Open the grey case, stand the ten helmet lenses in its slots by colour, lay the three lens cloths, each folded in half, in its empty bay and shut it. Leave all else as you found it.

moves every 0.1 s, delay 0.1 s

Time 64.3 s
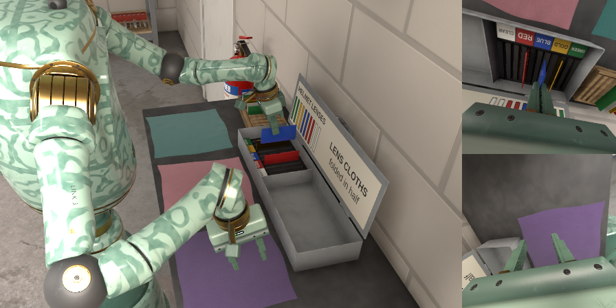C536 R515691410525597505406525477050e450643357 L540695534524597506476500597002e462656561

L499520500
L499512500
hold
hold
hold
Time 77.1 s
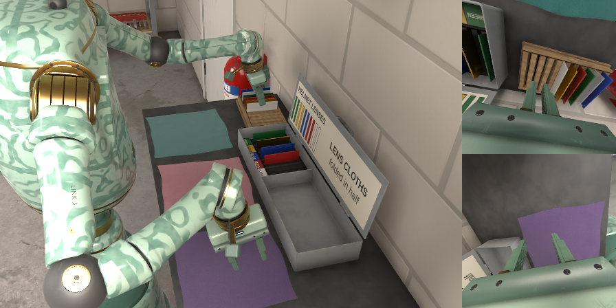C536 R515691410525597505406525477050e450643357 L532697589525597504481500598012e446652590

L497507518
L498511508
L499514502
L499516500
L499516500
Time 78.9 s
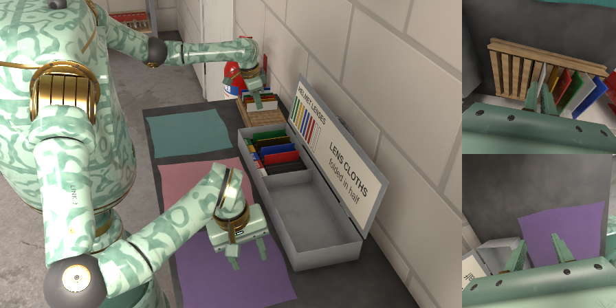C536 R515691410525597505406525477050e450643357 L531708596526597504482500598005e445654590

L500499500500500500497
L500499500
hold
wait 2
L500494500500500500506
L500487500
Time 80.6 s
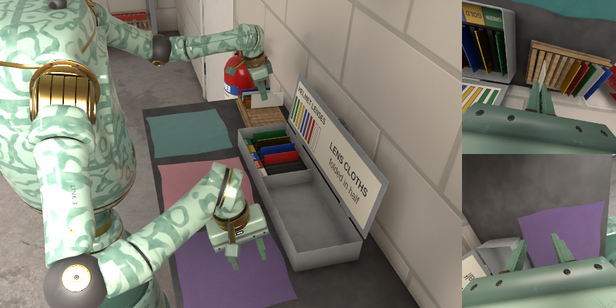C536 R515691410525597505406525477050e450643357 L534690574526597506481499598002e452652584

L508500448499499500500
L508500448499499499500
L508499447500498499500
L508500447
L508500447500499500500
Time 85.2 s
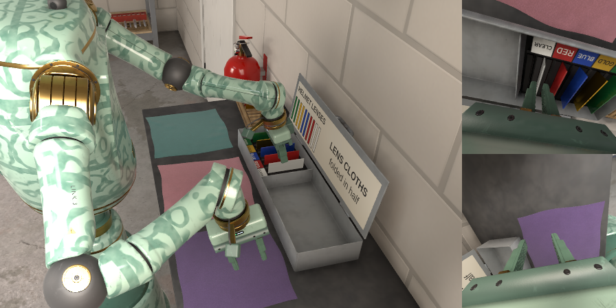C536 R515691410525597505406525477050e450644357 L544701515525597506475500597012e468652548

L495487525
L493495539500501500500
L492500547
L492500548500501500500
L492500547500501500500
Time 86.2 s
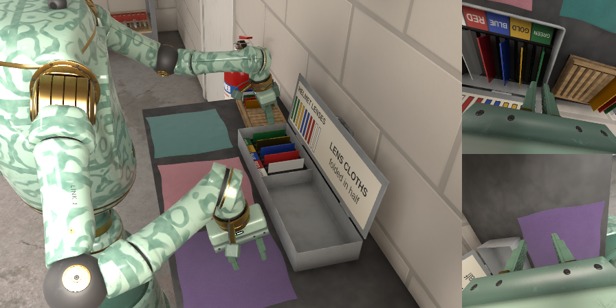C536 R515691410525597505406525477050e450644357 L537697561526597505479500598012e454655579

L492499547500501500500
L492499547
L492499547500501500500
L492499547
L492499547501501500500
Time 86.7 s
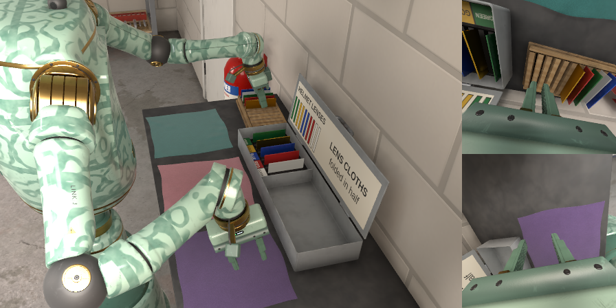C536 R515691410525597505406525477050e450644357 L533697586526597505481501598012e447652590

L493500544
L494503533500501500500
L496507520
L498511508
L499514502
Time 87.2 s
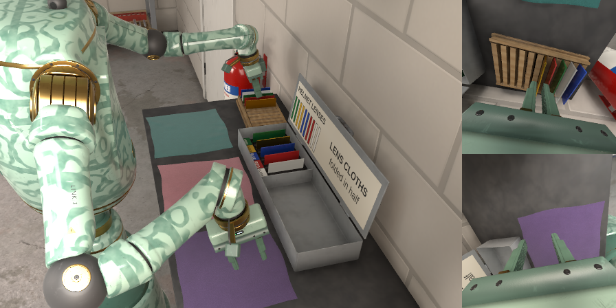C536 R515691410525597505406525477050e450644357 L530700601525597504482500598012e444650594

L499516499
L500515499
L500513500
L500509500
L499505500
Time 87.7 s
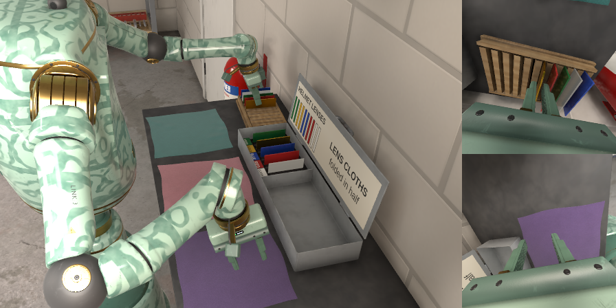C536 R515691410525597505406525477050e450643357 L530707601525597505482500598012e444652592

hold
hold
hold
L500499500500500500497
hold
L500500500500500500497
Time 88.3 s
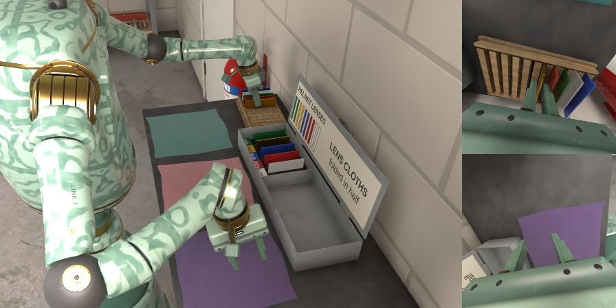C536 R515691410525597505406525477050e450643357 L530707601525597505482500598008e444652592

hold
L499500500500500500497
hold
hold
L500500500500500500506
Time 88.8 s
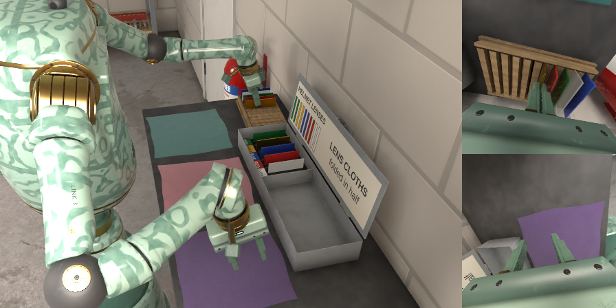C536 R515691410525597505406525477050e450643357 L530707601525597505482500598002e444652592

hold
hold
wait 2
L500494500
L500487500
L500479500
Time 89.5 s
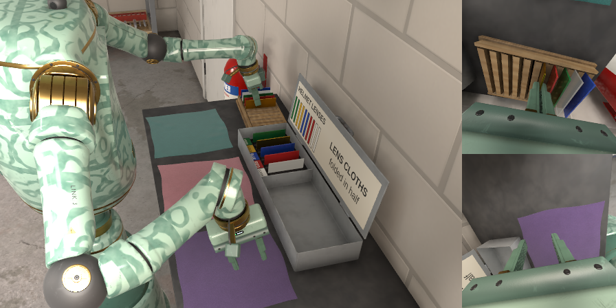C536 R515691410525597505406525477050e450644357 L530706601525597505482500598002e444652593

L499474499
L501472495
L503473488
L504479479
L504485470
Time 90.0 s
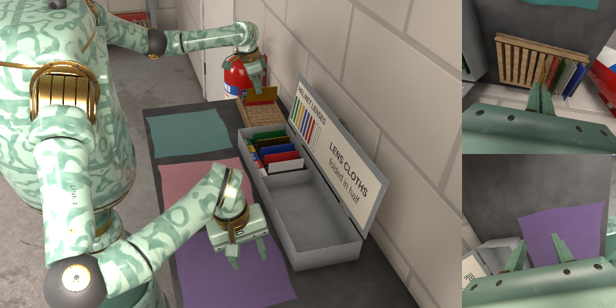C536 R515691410525597505406525477050e450643357 L531693598526597505482500598002e445649594

L504493462500499500500
L505498457
L505500455500498500500
L505500455
L505500456500499501500
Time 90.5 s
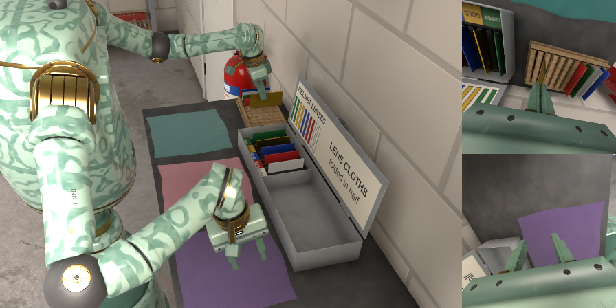C536 R515691410525597505406525477050e450643357 L534690576526596506479500598002e451651587

L505499455500499501500
L505499455500498500500
L505500455
L504500455499499500500
L504500457499498500500
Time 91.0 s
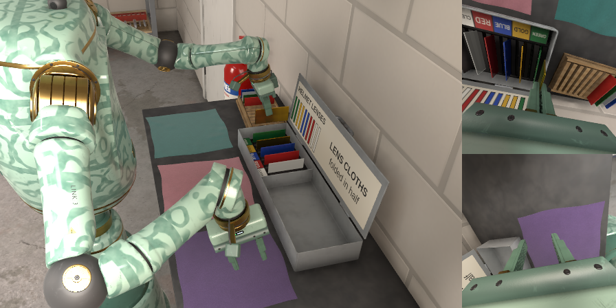C536 R515691410525597505406525477050e450643357 L536690552525597506477500597002e459653575

L504504467
L504509479
L502515491
L500520497
L500522500
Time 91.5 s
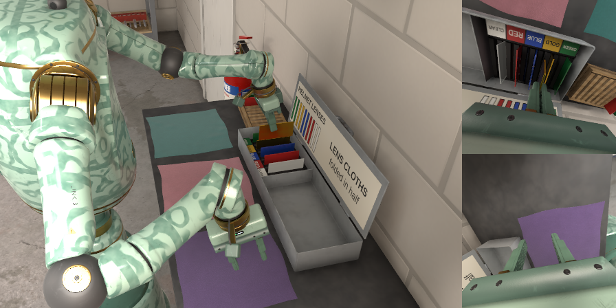C536 R515691410525597505406525477050e450643357 L538695539525597506475500597002e461655568

L500520500
L500512500
hold
hold
hold
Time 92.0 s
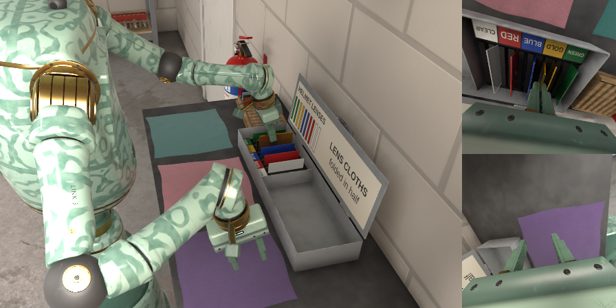C536 R515691410525597505406525477050e450643357 L539702539525597506476501597002e460656567

L499501501501500500500
L499503501
L499505501
L499505500
L500505500
L500505500
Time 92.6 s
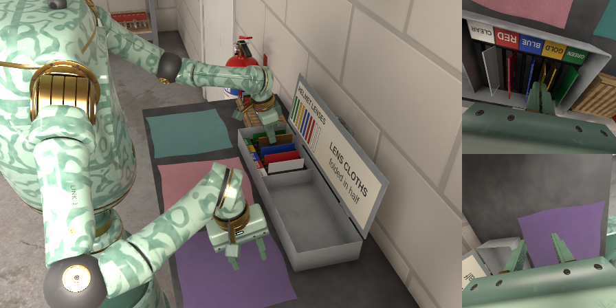C536 R515691410525597505406525477050e450643357 L538704539525597507476500597002e460657566

L500505500
L499505500
L499505500
L500505501
L500505500
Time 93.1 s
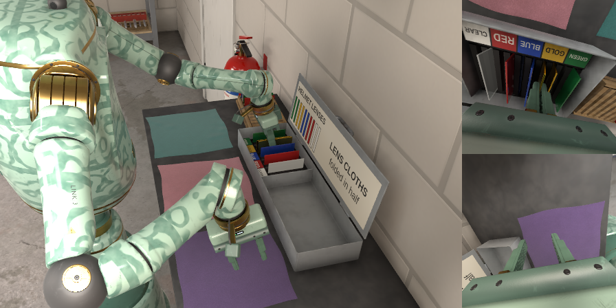C536 R515691410525597505406525477050e450643357 L538708539525597507476500597002e459657566

L500505500
hold
hold
L499499500
hold
L500500500500500500510
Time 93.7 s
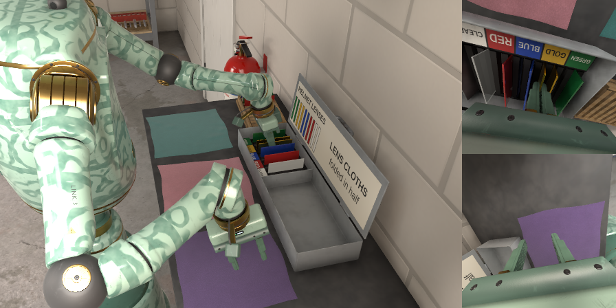C536 R515691410525597505406525477050e450643357 L538709539525597507476500597002e459658566

L500500500
hold
hold
hold
hold
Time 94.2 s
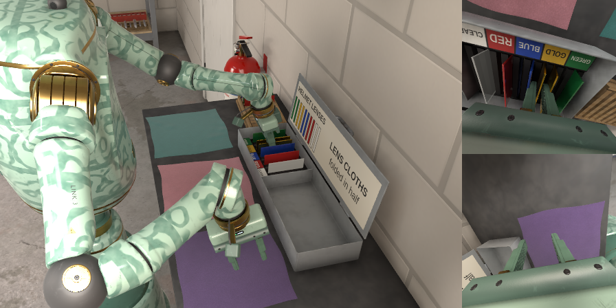C536 R515691410525597505406525477050e450643357 L538709539525597507476500597012e459658566

hold
hold
L499494500
L499489500
L500484500
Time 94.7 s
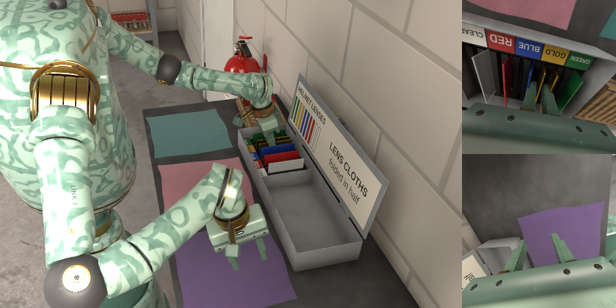C536 R515691410525597505406525477050e450643357 L538708539525597507476500597012e459657566

L500481501
L499478504
L498479510
L496487525500501500500
L494495540
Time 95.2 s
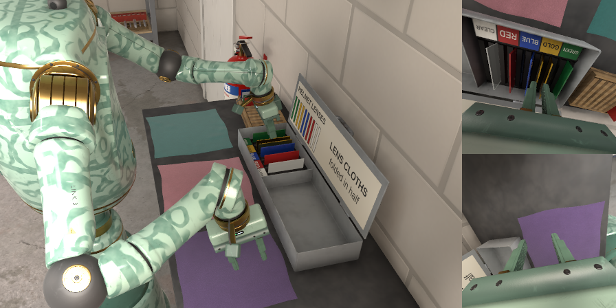C536 R515691410525597505406525477050e450643357 L538698542525597507476500597012e459655571

L493499548500501500500
L494500548500502500500
L494500548
L493499547500501500500
L493499548500501500500
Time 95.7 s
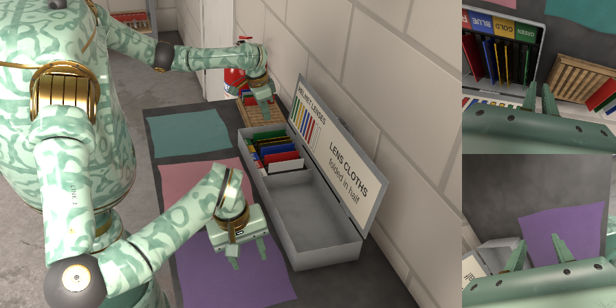C536 R515691410525597505406525477050e450644357 L534697568525597506478500598012e451653585

L494499548500502500500
L494499548
L493499547500501500500
L493499547
L494499545500501499500
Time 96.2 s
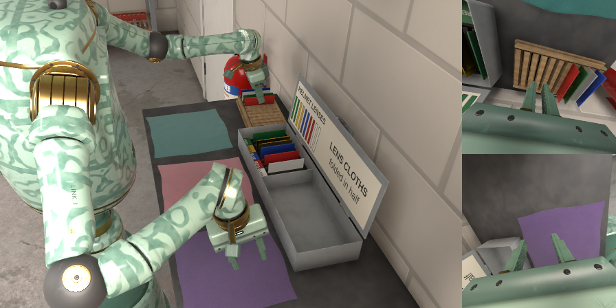C536 R515691410525597505406525477050e450644357 L531697593525597505481500598012e445649594

L495503533
L496507520
L498511508
L499514502
L500516500
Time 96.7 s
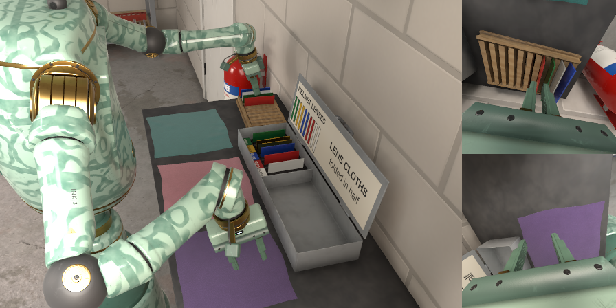C536 R515691410525597505406525477050e450644357 L529700606526596505482500598012e443649595

L500515499
L499513499
L499509500
L500505500
hold
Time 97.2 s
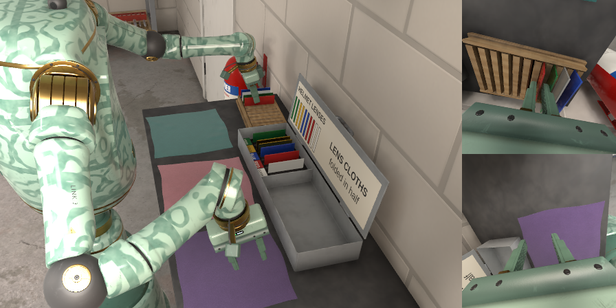C536 R515691410525597505406525477050e450643357 L529707606526596505482500598012e443651594

hold
hold
L499499500500500500497
hold
hold
L500500500500500500497
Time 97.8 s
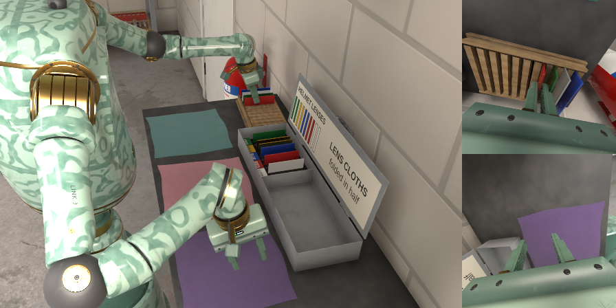C536 R515691410525597505406525477050e450643357 L529707606526596505482500598008e443651594

hold
L500500500500500500497
hold
hold
L500500500500500500506
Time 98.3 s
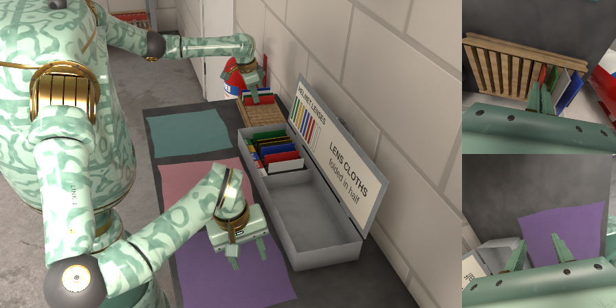C536 R515691410525597505406525477050e450643357 L529708606526596505482500598002e443651594

hold
hold
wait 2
L499494500
L499487500
L500479500
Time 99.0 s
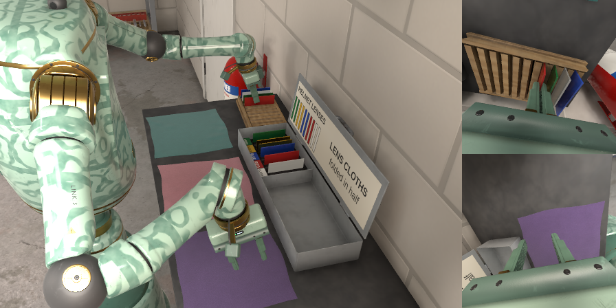C536 R515691410525597505406525477050e450644357 L529706606526596505482500598002e443650595

L500474499
L501472495
L502473488
L504479479
L505486470
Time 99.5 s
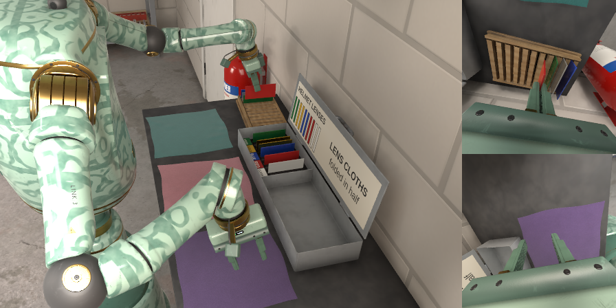C536 R515691410525597505406525477050e450643357 L530692603526596505482500598002e444647596

L505493461
L506497455500500501500
L507500452500499501500
L508500451
L507500451499499500500
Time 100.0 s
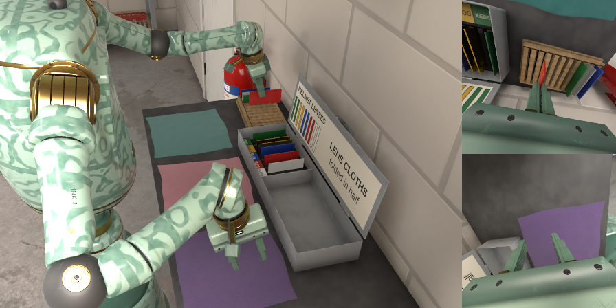C536 R515691410525597505406525477050e450643357 L533690580525597506481499598002e450650589

L507499452
L507499452500499500500
L507500452500499500500
L507500452500499500500
L507499452500499500500
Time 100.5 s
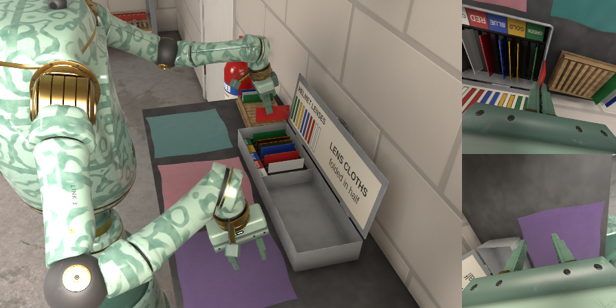C536 R515691410525597505406525477050e450643357 L537690554525597505479500598002e459651576

L507499452500499500500
L507500452500499500500
L507500452
L507500454500499499500
L506503465
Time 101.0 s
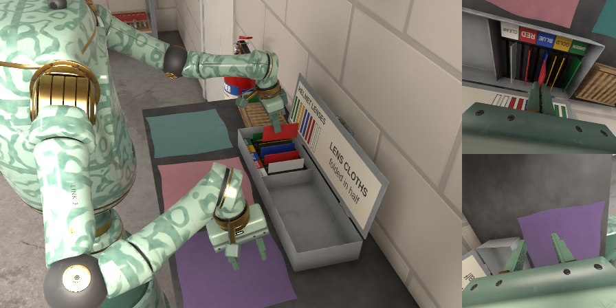C536 R515691410525597505406525477050e450643357 L541690528525597506477500597002e467650559

L504508478
L502515491499500500500
L500520498
L499522500
L499520500
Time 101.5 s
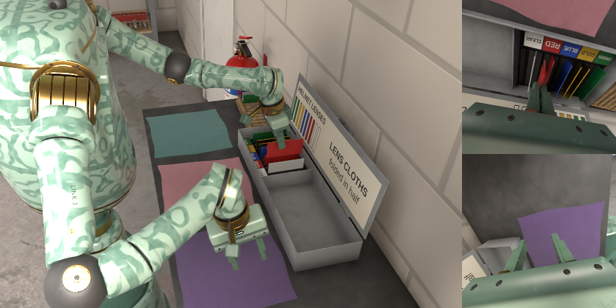C536 R515691410525597505406525477050e450643357 L543698520525597506476500597002e468651553

L499512500
L500504500
L500500501
hold
hold
L500502501
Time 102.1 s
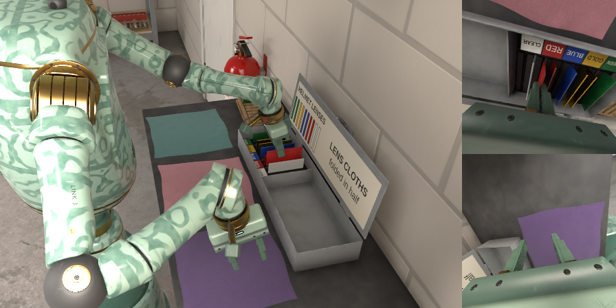C536 R515691410525597505406525477050e450643357 L543702520525597506476500597002e467652553

L500504501501499500500
L500505500
L500505500
L500505500
L500505500
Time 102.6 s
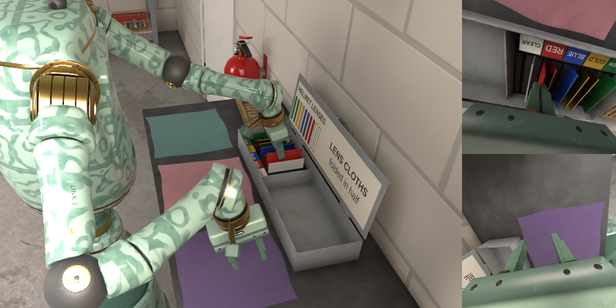C536 R515691410525597505406525477050e450643357 L543705520525597507475499597002e467653552

L499505500
L499506500
L500506500
L500505500
L499505500
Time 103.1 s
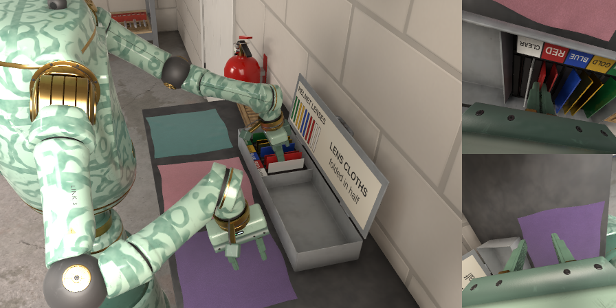C536 R515691410525597505406525477050e450643357 L543708520525597507476499597002e467653551

L499503500
hold
hold
L500500500500500500510
hold
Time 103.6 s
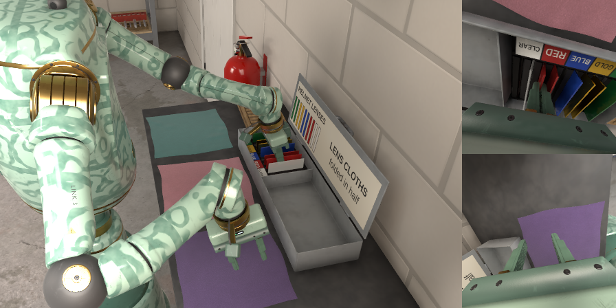C536 R515691410525597505406525477050e450643357 L543709520525597507476499597003e466654551

hold
hold
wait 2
L499494500
L499489500
L500484500
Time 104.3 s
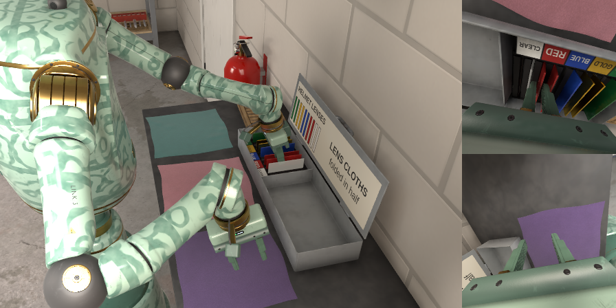C536 R515691410525597505406525477050e450643357 L543707520525597507476499597012e467653552

L500481501e504494506
L499479504
L498479510
L495486526
L492495542500501500500
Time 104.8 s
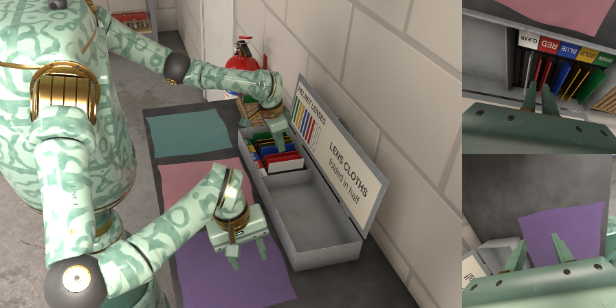C536 R515691410525597506406525477050e450644357 L542697525525597507475499597012e467652558

L491500550
L492500551499501500500
L492499550
L492499549500501500500
L492499550
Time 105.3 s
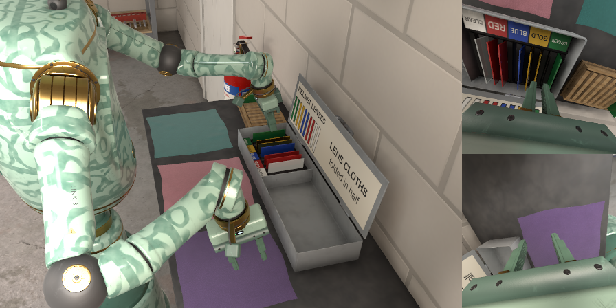C536 R515691410525597506406525477050e450644357 L538697552526596506477500597012e458653576

L492500550500501500500
L491500550500501500500
L491499550500501500500
L492499550500501500500
L492500550
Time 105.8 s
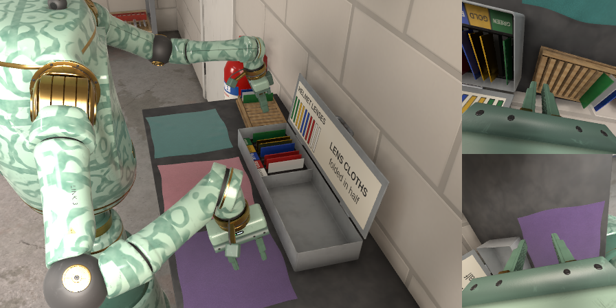C536 R515691410525597505406525477050e450644357 L533697579526597505480500598012e449651590

L492499550500501500500
L492499549500501500500
L491499549500501500500
L492500547
L494503534
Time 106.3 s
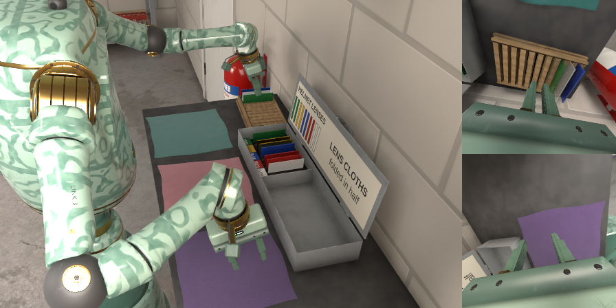C536 R515691410525597505406525477050e450644357 L529697606525597504481501598012e443647597

L496506520
L498511508
L499514502
L499516500
L500516500
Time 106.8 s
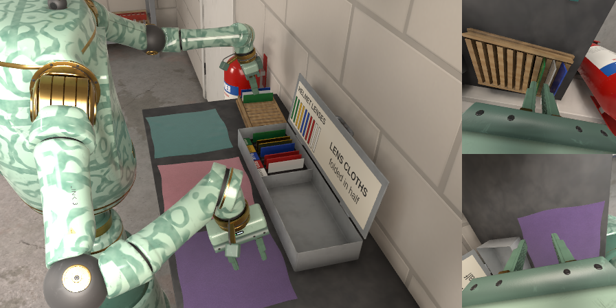C536 R515691410525597505406525477050e450644357 L528703611525597504481500598012e443648597

L500513499
L500509500
L500504500
hold
hold
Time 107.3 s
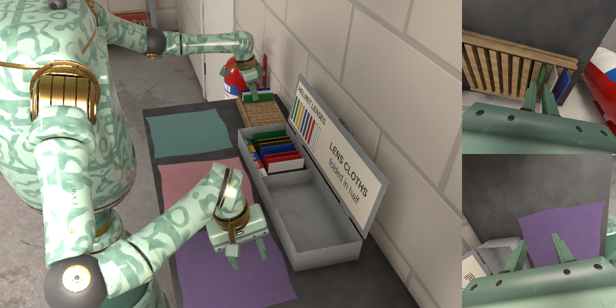C536 R515691410525597505406525477050e450644357 L528707611525597504481500598012e443649596

L499500500500501500497
hold
L500500500500500500497
hold
hold
hold
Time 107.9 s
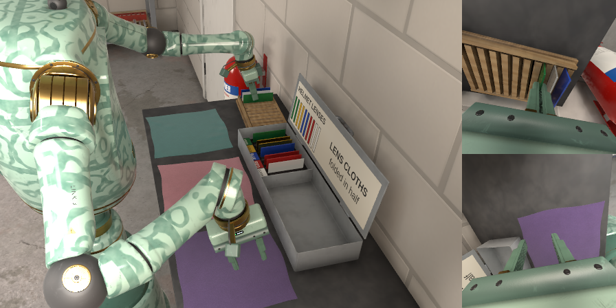C536 R515691410525597505406525477050e450644357 L528708611525597504482500598002e443649596

L499499500500500500497
hold
hold
L500500500500500500506
hold
